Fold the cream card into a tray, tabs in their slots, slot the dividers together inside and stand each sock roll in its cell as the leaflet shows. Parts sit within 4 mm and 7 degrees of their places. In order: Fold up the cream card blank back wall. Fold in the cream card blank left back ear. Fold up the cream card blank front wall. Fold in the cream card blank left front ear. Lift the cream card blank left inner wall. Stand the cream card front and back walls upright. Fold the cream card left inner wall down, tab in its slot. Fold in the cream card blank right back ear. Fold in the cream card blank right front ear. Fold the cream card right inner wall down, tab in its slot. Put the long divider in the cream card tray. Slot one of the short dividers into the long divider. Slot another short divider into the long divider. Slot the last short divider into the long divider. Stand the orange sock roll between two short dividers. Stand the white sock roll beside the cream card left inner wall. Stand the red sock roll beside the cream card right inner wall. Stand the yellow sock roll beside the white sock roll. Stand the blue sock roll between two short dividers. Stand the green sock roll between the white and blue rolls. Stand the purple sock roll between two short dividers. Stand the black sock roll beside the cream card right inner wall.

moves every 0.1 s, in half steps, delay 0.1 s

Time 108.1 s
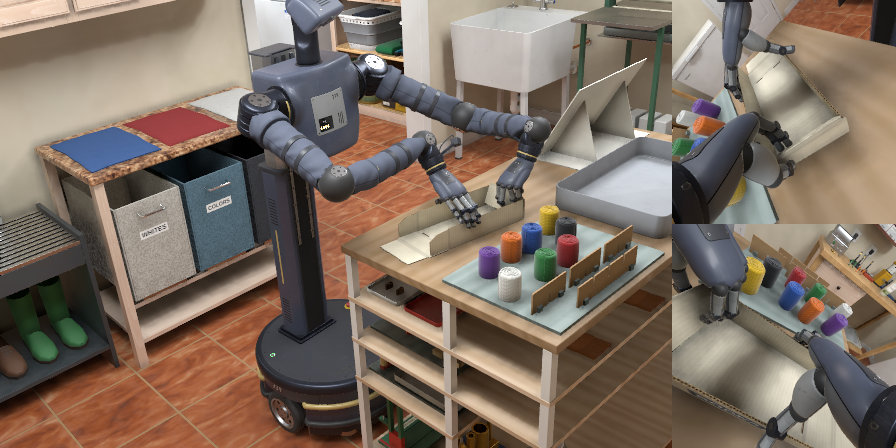C527 R569732704506600507554503416096t515466609i521627609m504626612r487625609l471619591e488687673 L610735720512599507584486552018t515469623i524437625m507435624r490457556l478458551e589693793

Lt501486496i498510497m499509496
Rr501500500
hold
hold
Rr500499501 L500502500
L500502498
hold
Rr500498501
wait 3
Lt501481494i499511496m500510496
Lt501480494m500511496
Li499512496
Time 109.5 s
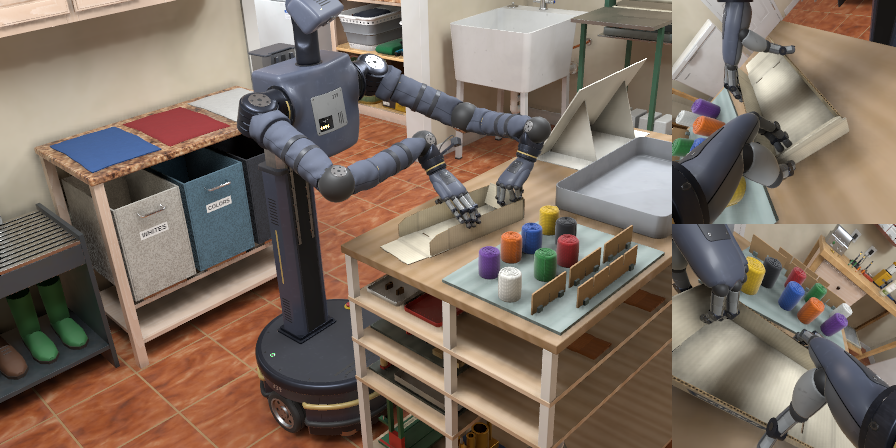C527 R569732704506600507554502416096t515466609i521627609m504626612r488625609l471619591e488687673 L610735720512599507584486552018t515470623i524437625m506436624r490457556l478458551e589693793

Lm499511495
Lt501480493
hold
hold
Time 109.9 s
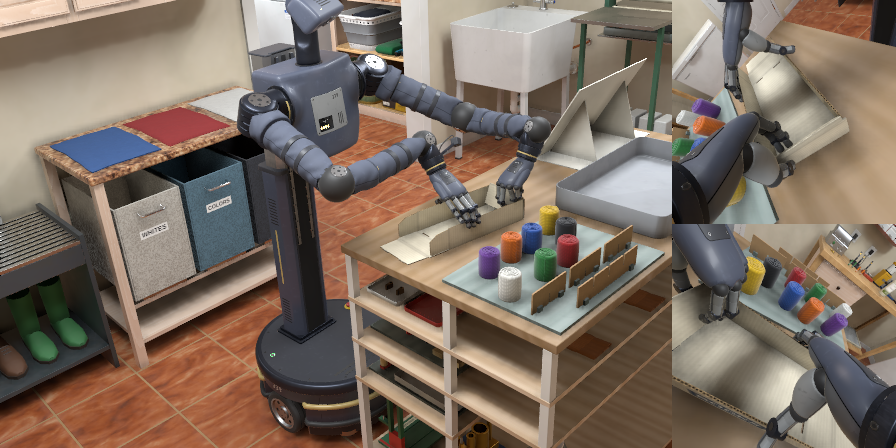C527 R569732704506600507554502416096t515466609i521627609m504626612r488625609l471619591e488687673 L610734720512599507584486552017t515469623i524438624m506437624r490457556l478458551e589693793

R500500498t500501501m500499500r500499500
R500494498t500501500i500500501m500500501r500500501
R500476498t500498499i500501499m500502499r500502499l500501499
R500456502t500498498m500503498r500503498l499502498
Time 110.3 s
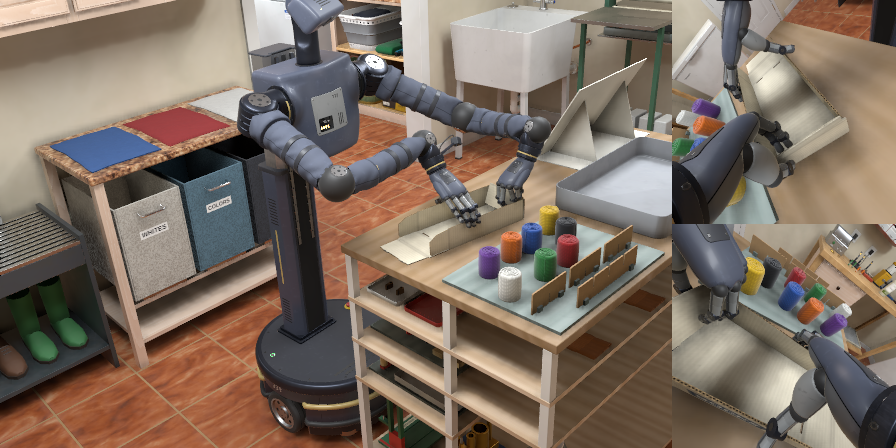C527 R569730704506600506554502416096t515466608i521627609m504626612r488626609l471619591e489686672 L610734720512599507584486552016t515469623i524438624m506437624r490457556l478458551e589693793

R503448510500494502500i500501498m500504496r500505495l499505495
R506452521500488504500i500501499l498505494
R511468537502480506500t500499499i500501499l499505494
R516486551501472508500l499503496e523482516
